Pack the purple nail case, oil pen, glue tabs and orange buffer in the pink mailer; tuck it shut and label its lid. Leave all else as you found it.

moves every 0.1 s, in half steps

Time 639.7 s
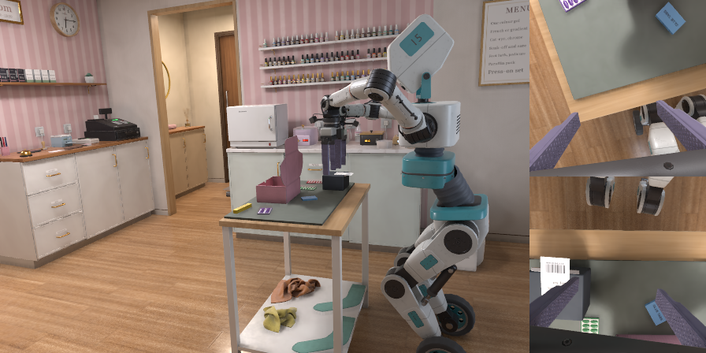C511 R582586718500600500451500413128e636524770 L562575643500600500549500587128e590494574

hold
L498500498
L497500491500498500500
L494500479502494502500
L492500466503490505500
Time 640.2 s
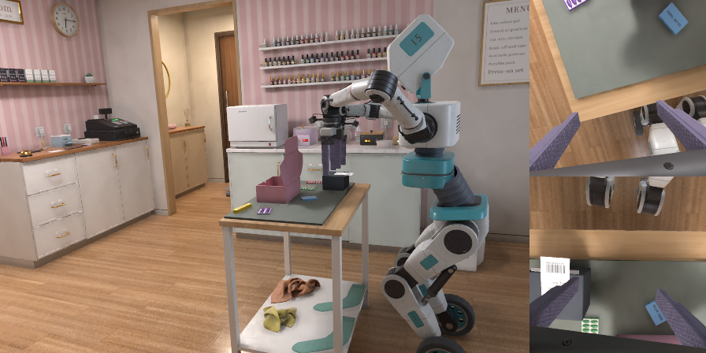C511 R582586718500600500451500413128e636524770 L562575641499600500547500588128e591496572

L492504456503488505500
L492510454503486505500
L496516457506486503500
L498520463508488503500
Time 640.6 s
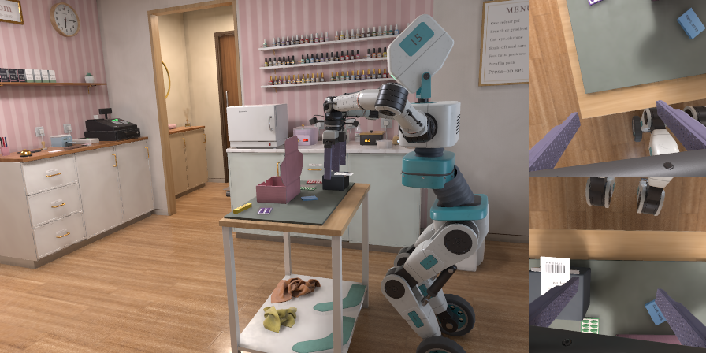C511 R582586718500600500451500413128e636524770 L560577631496600504538497592128e596508560

L502526476508490503500
L503530492508494503500
L506530509508498501500
L506528521508500503500e490584500
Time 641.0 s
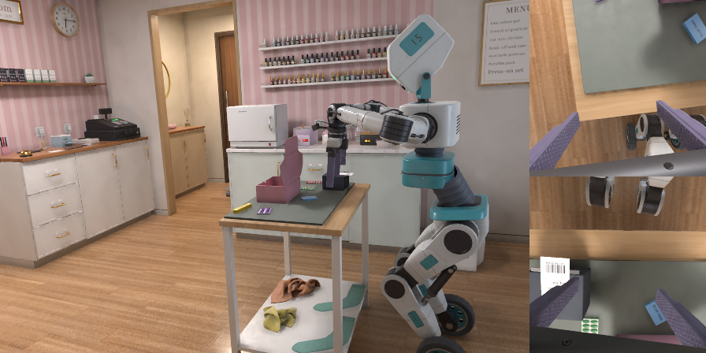C511 R582586718500600500451500413128e636524770 L561583629493599512534491594128e596529554

L507524532507504505500e480586509
L505518538507506505500e476574520
L503508541507508505500e473560528
L504504535505506505500e477546524
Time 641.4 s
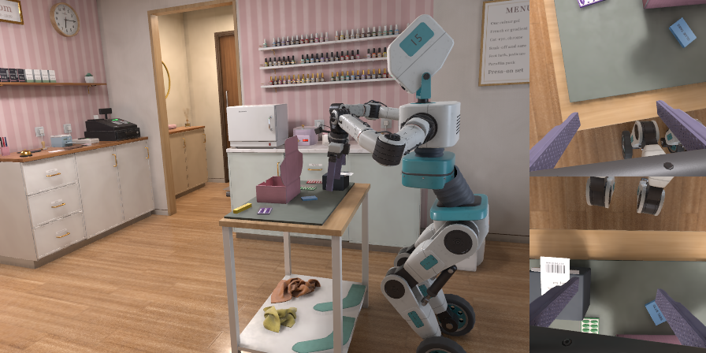C511 R582586718500600500451500413128e636524770 L562587637490598517538488592128e591545558

L503504527503506505500e485530518
L501502516
hold
hold
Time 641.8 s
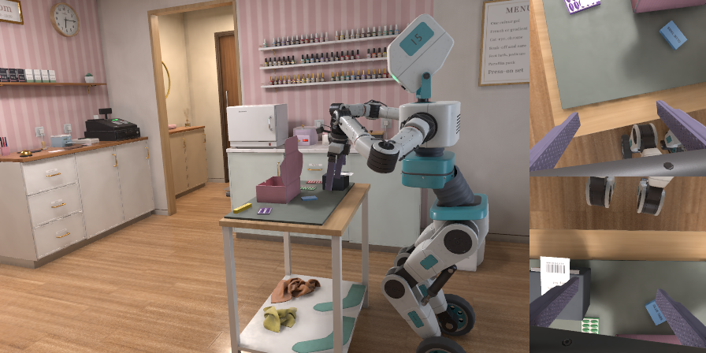C511 R582586718500600500451500413128e636524770 L562588641488597519541487590128e589550561

hold
hold
R509500506500508500460 L495506515500496500460
R520500514500520500460 L489512537498490502460e461538546
R534500526500536500460 L481520564496484501460e440540575
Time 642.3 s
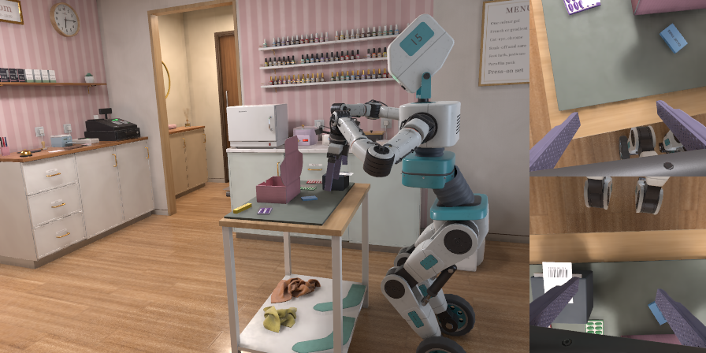C511 R584586720500600500445500417128e637524772 L561589645488598518537488592128e585554566

R548500537500550500500 L473524585496478501500e430528595
R557500545500560498500 L471528596495476503500e435516602
R561500545498564498473 L470530598495476503460e444498600
R561500545498564498500 L471532596495474503500e451484595
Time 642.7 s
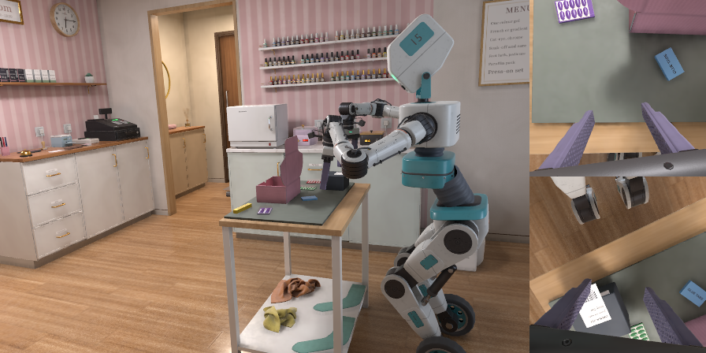C511 R596586729499600500415500448088e648523783 L555595665484598511521493598071e570558589

R561500545500564498500 L471530596495474503500e457474594
R563500546500566498500 L471530596497476504500e468482600
R563500546500564500500 L471530596497476504500e481502604
R559500543500562500500 L471532596498474502500e491508608
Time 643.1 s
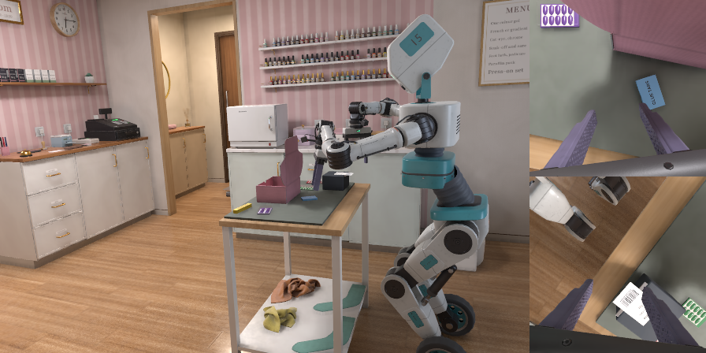C511 R610586739499600500400499495082e663522793 L548602686480598503501497600071e563555612

R552500540500556498500 L474532591496476501500
R537500529500540498500 L479524569498482502500
R523500516500524498500 L488516545500488502500
R511500506500512498500 L494510521
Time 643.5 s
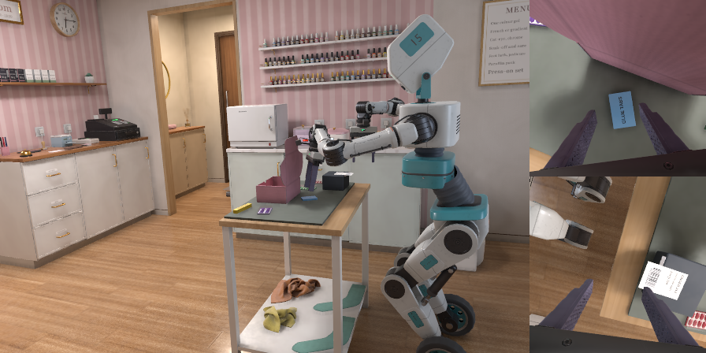C511 R618586745499600500404499527082e673523797 L544607702479598496486501599071e563555631

hold
R500500500
hold
L500502500
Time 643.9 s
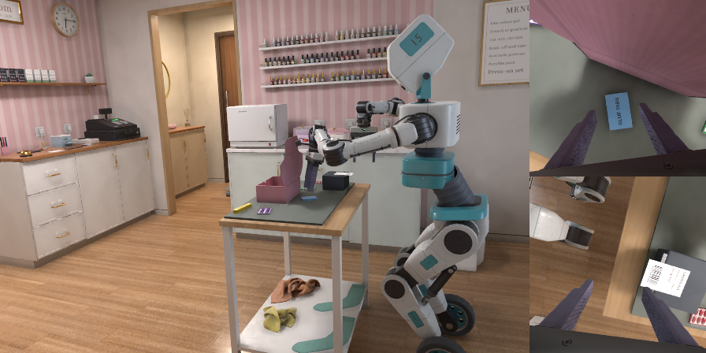C511 R619586746500600500404500529082e673523797 L544607703479598497486500599071e564556631

L498512500
R500500500 L498526500
L500540502
L500546502
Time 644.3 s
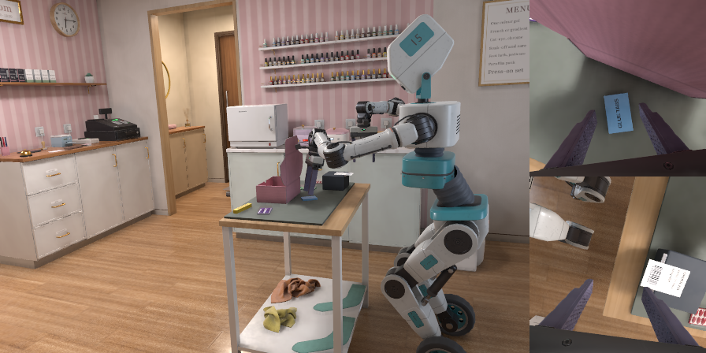C511 R619586746500600500404500528082e673523797 L543613703479598497486500599071e564558631

L500538500
L500524500
hold
L500504500
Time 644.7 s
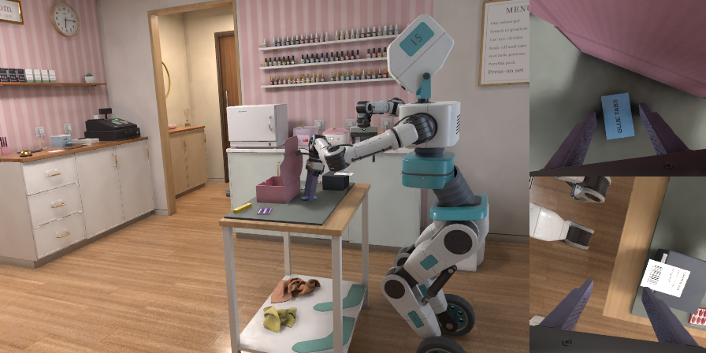C511 R619586746500600500404500528082e673523797 L543618703479598497486500599071e565561630

hold
hold
L500500500500500500472
hold
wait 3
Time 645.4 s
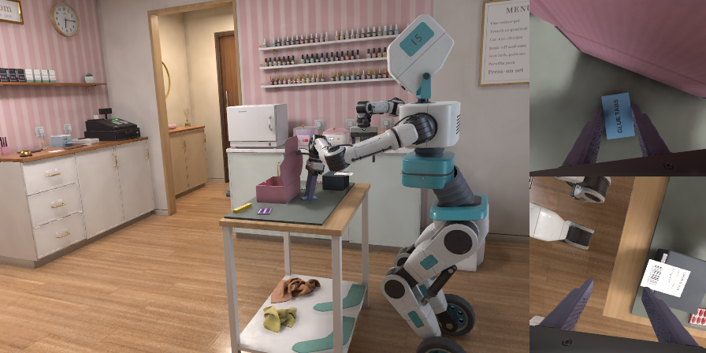C511 R619586746500600500404500528082e673523797 L543618703479598497486500599044e565561630

hold
L500490500
L500472500
L508452487500506500500
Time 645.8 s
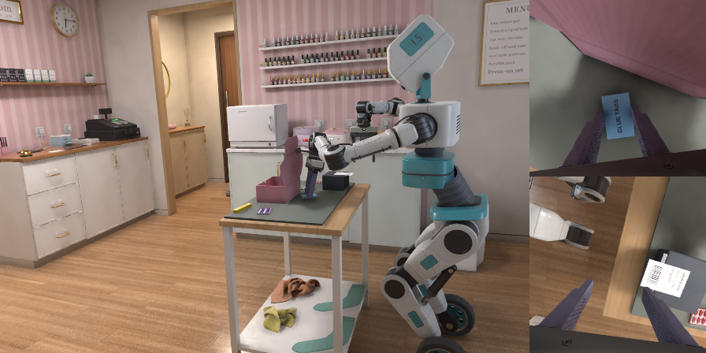C511 R619586746500600500404500528082e673523797 L544614702479598497487500599044e565560631

L525436464500518500500
L536432444500530500500e484458432
L547440429500538500500e487450414
L553446422498540500500e494450408
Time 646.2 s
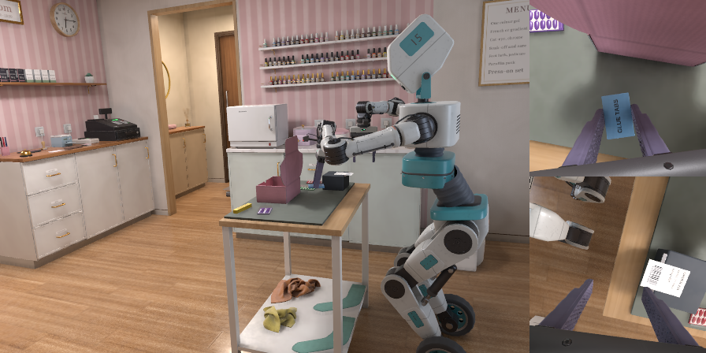C511 R619586746500600500404500528082e673523797 L552600689478597503511499599044e562552617

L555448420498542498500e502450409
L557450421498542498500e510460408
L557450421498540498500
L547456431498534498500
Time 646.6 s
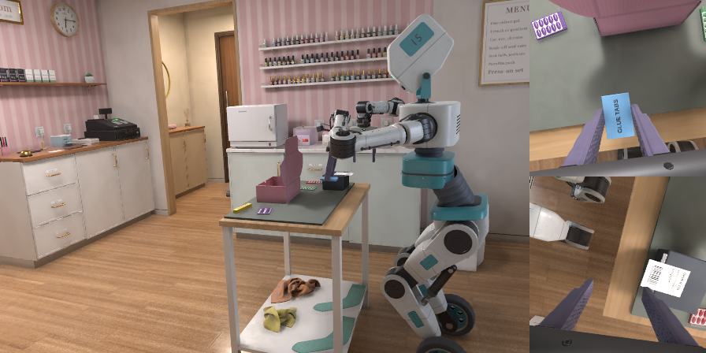C511 R619586746500600500404500528082e673523797 L564589672480597510541499591044e564543597

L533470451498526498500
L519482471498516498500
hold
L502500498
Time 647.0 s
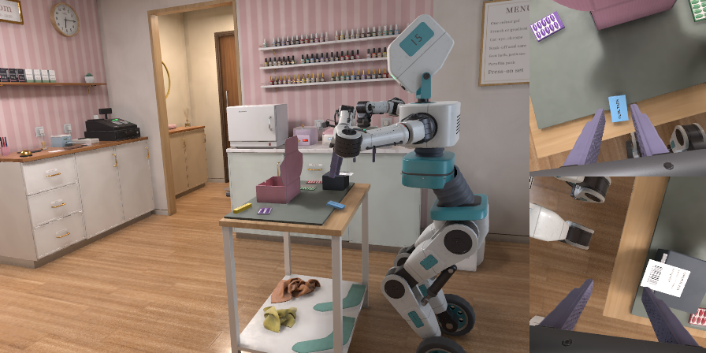C511 R619586746500600500404500528082e673523797 L568585667482598511550499587043e567541589

hold
hold
L500500500
L500504500500500500528
L500516500
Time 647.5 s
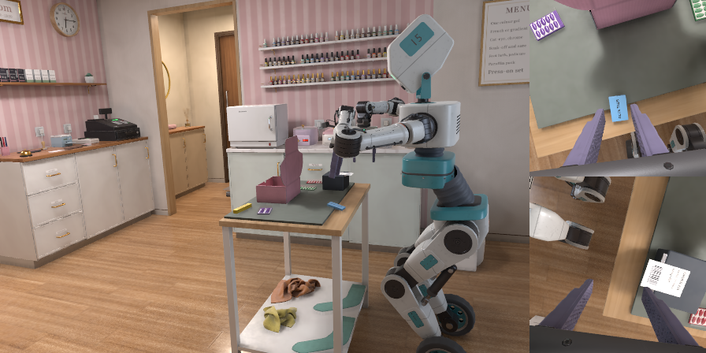C511 R619586746500600500404500528082e673523797 L568586667482598511549500587043e567541589

L502534498
L503556496498500498500
L503574496498502498500
L505580497498502498500
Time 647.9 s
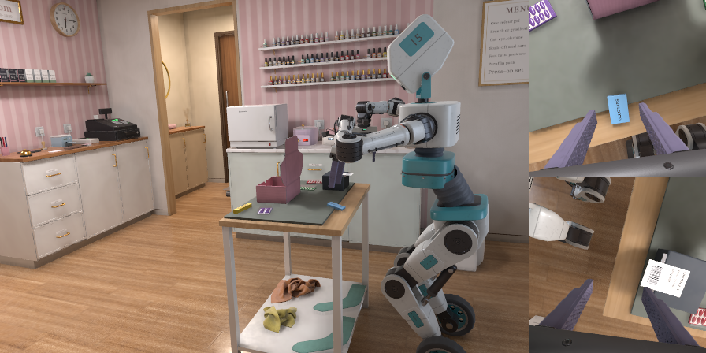C511 R619586746500600500404500528082e673523797 L568598666483598510550500587071e568546587

L505578497
L503574496498500498500
L503564496
L502550498
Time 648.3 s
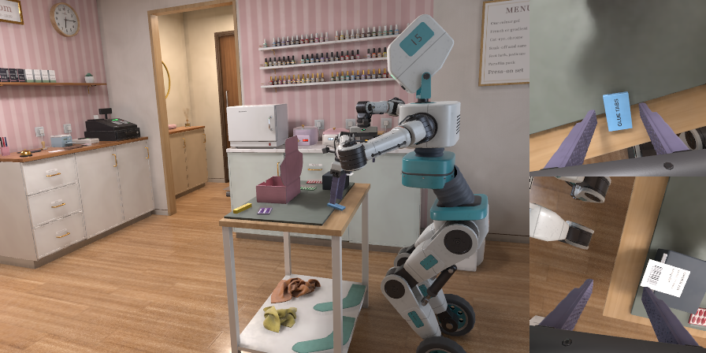C511 R619586746500600500404500528082e673523797 L569614666485598509550500587071e570553585

L500534500
L500522500
L500512500
L502508500
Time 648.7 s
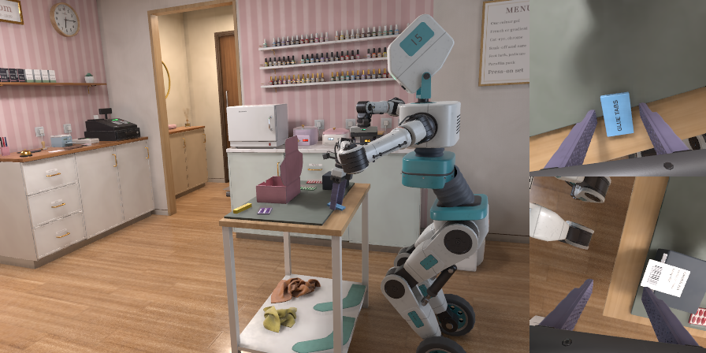C511 R619586746500600500404500528082e673523797 L569619666484598509550500587071e571555585

hold
hold
L502504500502502498472
L502500500
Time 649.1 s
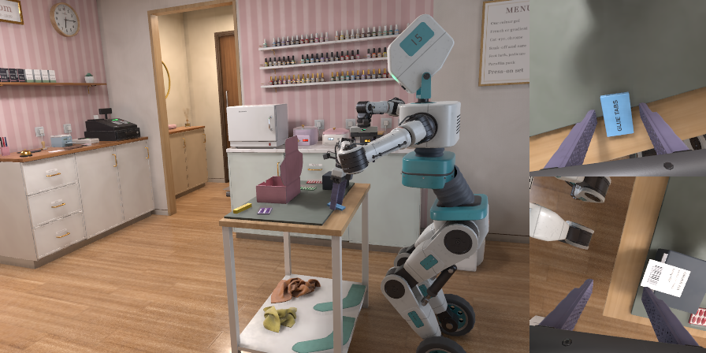C511 R619586746500600500404500528082e673523797 L569619666483598508550501586071e571555585

hold
L500500500500500498500
L500500500
L500498500
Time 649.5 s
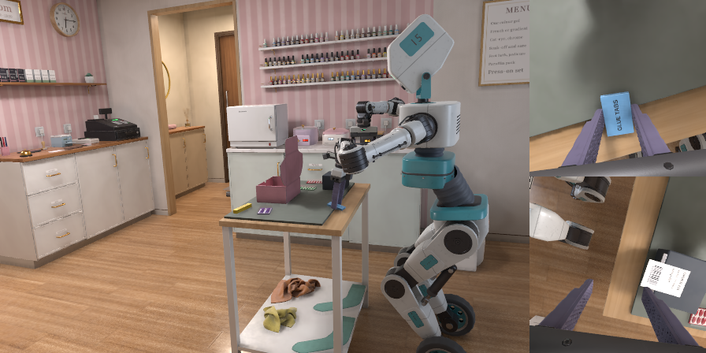C511 R619586746500600500404500528082e673523797 L569619666484598509551500586045e571555585

L500488500500500500497
L500476500
L500454502500500498500e493478505
L500434502499498496500e488468508
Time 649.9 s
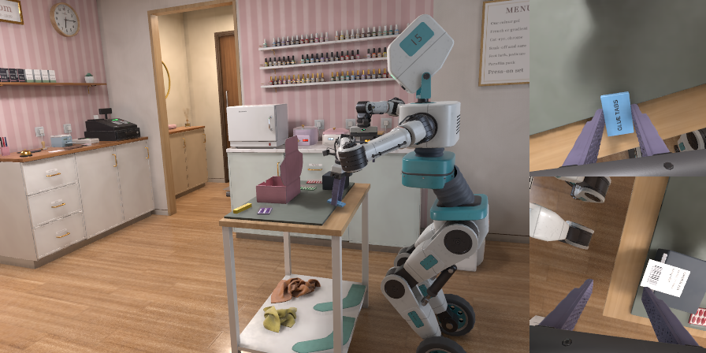C511 R619586746500600500404500528082e673523797 L569613666485598509551500586044e570552585

L500418500495498491500
L500410500492500486500
L502410502491500484500
L502414502491500484500e482456535
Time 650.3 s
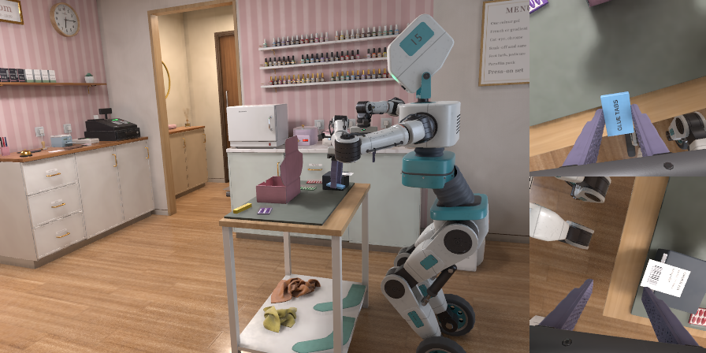C511 R619586746500600500404500528082e673523797 L569594666494600504550500587044e566545591

L500436500492500488500e488450524
L500460500495498493500e492458511
L500482500
hold
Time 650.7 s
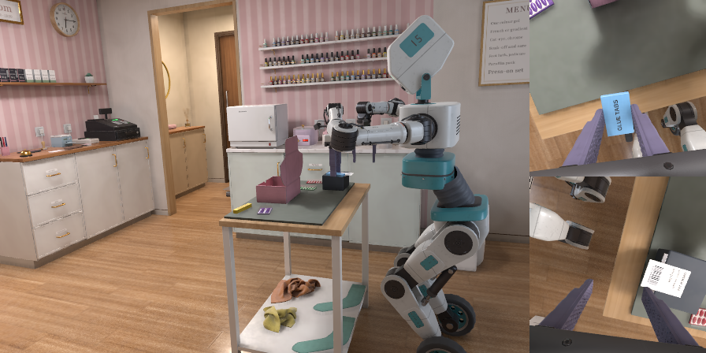C511 R619586746500600500404500528082e673523797 L569584666500600500549500587044e565537594

hold
hold
hold
hold
B498500503
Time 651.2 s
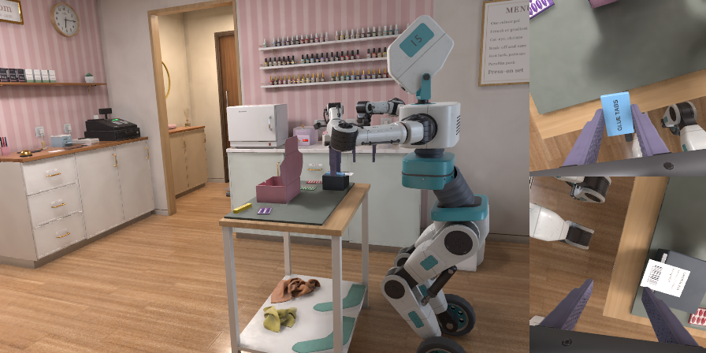C511 R619586746500600500404500528082e673523797 L569584666500600500549500587044e565536594

B492500510
B483500521
B475499533
R500498498 L501498496 B467499544
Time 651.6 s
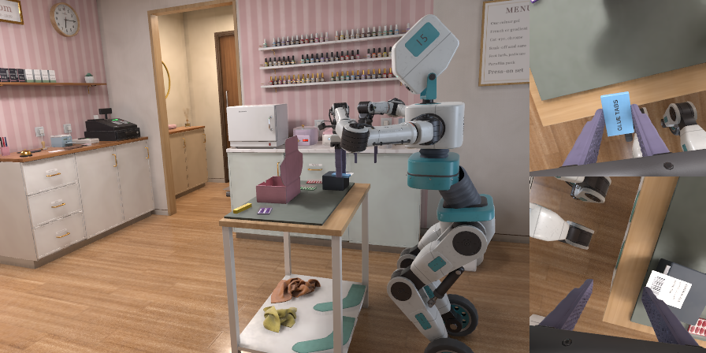C511 R620586739500600500403500522082e671523793 L575584656500600500544500590044e575536584

B460498552
B454497560
B449497567
R500500500 B445497571
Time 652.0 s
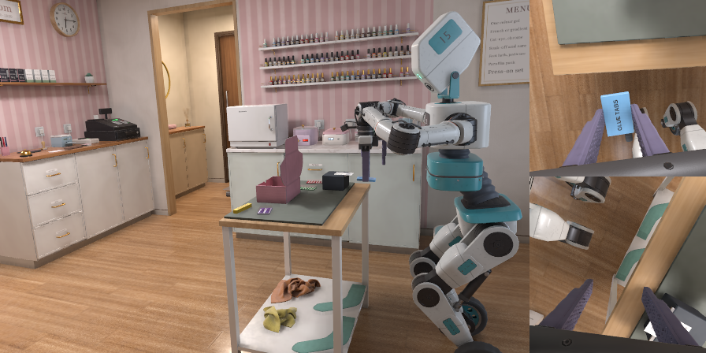C511 R626586719500600500400500504082e666523782 L597584629500600500527500596044e610536558

R500500498 L500500498 B443496574
B442496576
B442496577
B443496575
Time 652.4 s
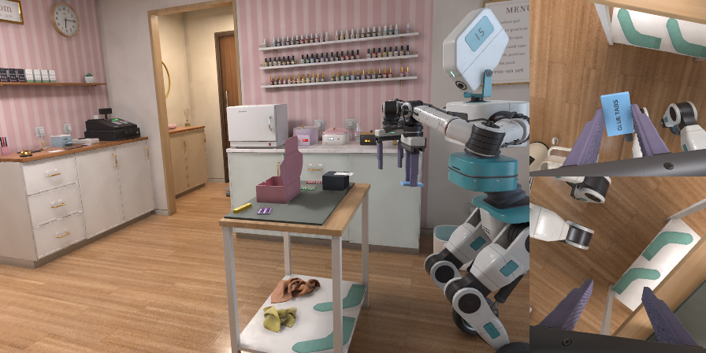C511 R639586694500600500402500481082e663523765 L632584601500600500503500600044e661536534

B446496571
B450496565
B456497558
L500500502 B462498550
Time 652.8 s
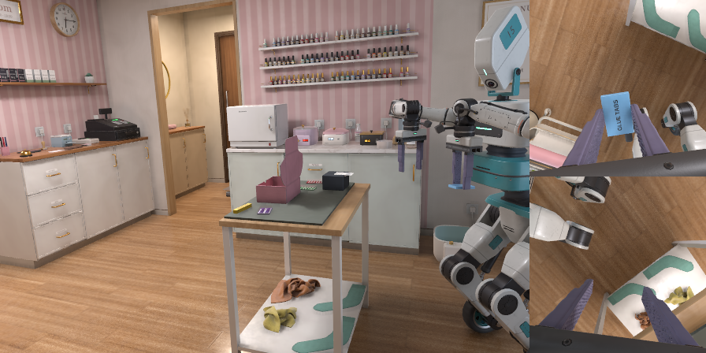C511 R655586677500600500408500461082e664523751 L667584584499600500483500599044e709536525

B469499541
B476500531
B485500520
R498500502 L498502502 B494500509
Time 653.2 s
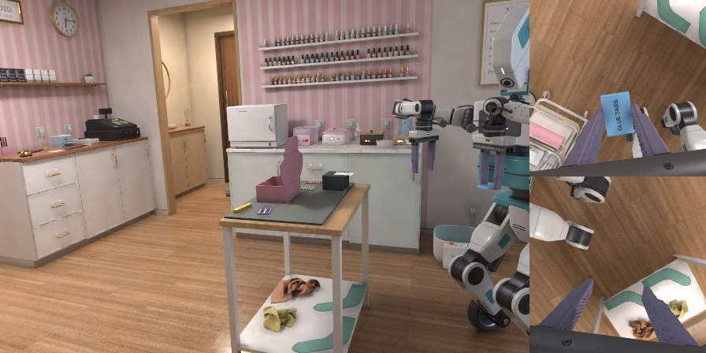C511 R664586669500600500412500452082e665523744 L685584578499600500473500596044e733536524

R497502504 L496502501 B502500504
B508500505
B515500509
R500500498 L500500500 B522500514
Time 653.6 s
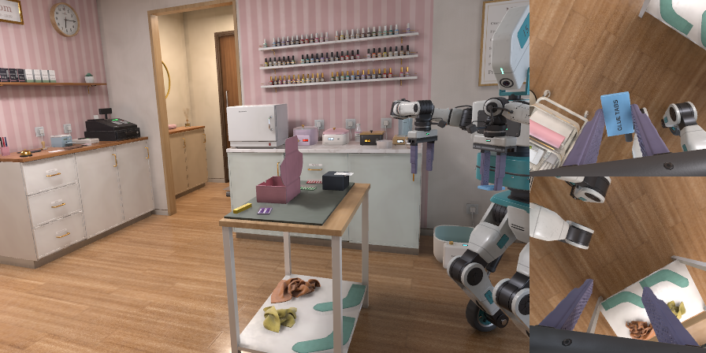C511 R660586667500600500413500450082e661523742 L683584576500600500471500596044e732537523

B528501518
B533501522
B539501526
B545501529
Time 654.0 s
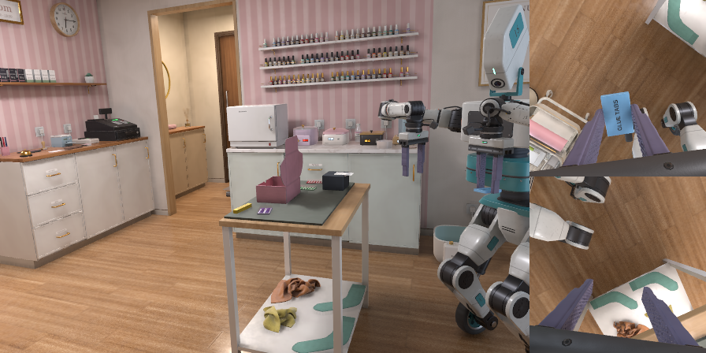C511 R646586656500600500417500445082e641523731 L675584567500600500465500594044e727536516

B550501532
B555502535
L500500498 B559502538
B562502541
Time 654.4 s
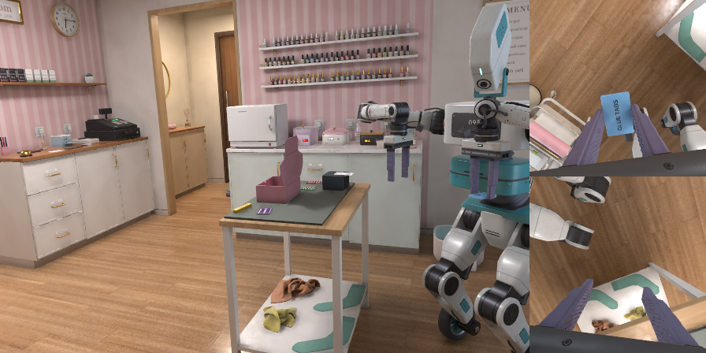C511 R623586635500600500423500436082e611523709 L662584550500600500455500589044e720536506

B565503542
B567503543
R500500498 B569503545
B570503546
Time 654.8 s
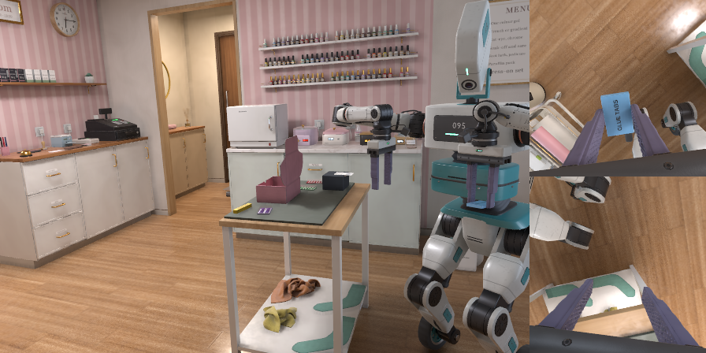C511 R599586607500600500432500426082e577523678 L649584527500600500443500582044e712536491

B571503546
B571503546
B570503545
B568503544
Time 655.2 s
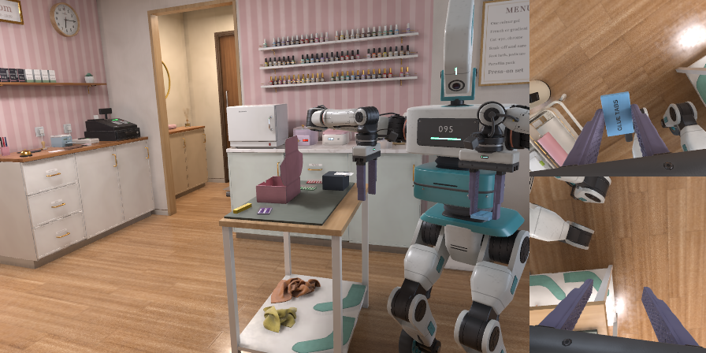C511 R578586573500600500444500417082e546523641 L639584502500600500432500574044e706536475

R500500500 B566503543
B564502542
B561502540
B557502537
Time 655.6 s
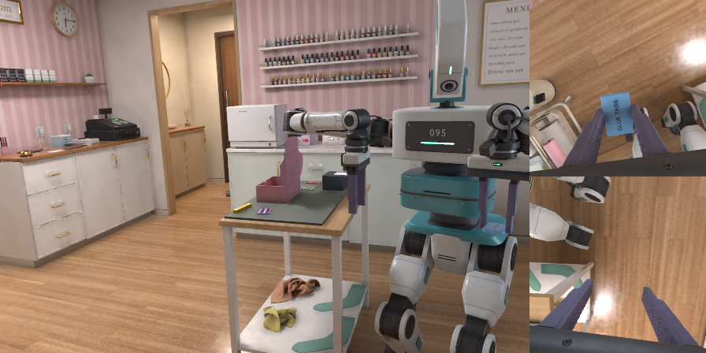C511 R563586540500600500455500411082e522523603 L633584477500600500423500564044e703536460

B553502534
B548501531
B543501528
B537501524
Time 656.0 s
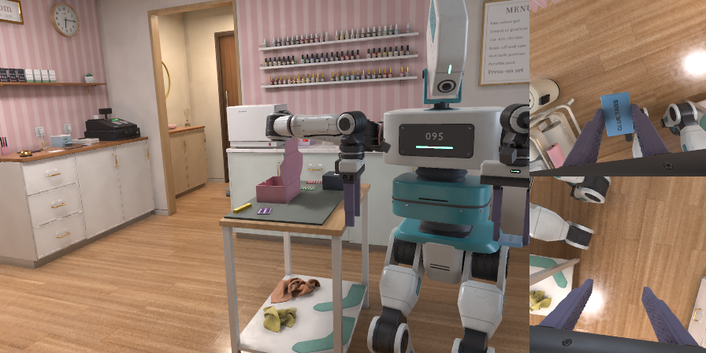C511 R555586514500600500464500407082e508523573 L630584458500600500417500556044e702536448

B531501520
L500500502 B525500516
R500500502 B519500512
B513500508
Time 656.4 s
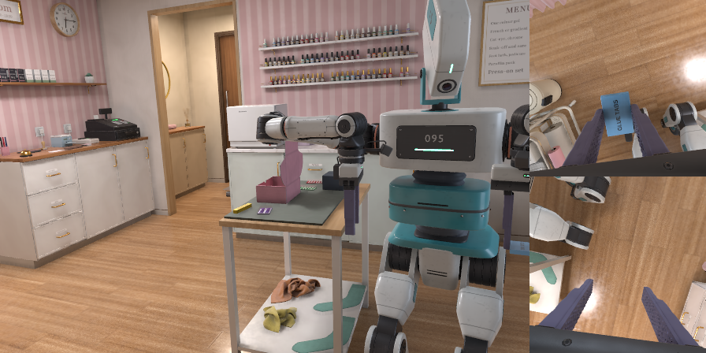C511 R551586500500600500469500405082e502523556 L629584448500600500414500552044e702537441

B506500504
B503500498
B507500488
B514500477
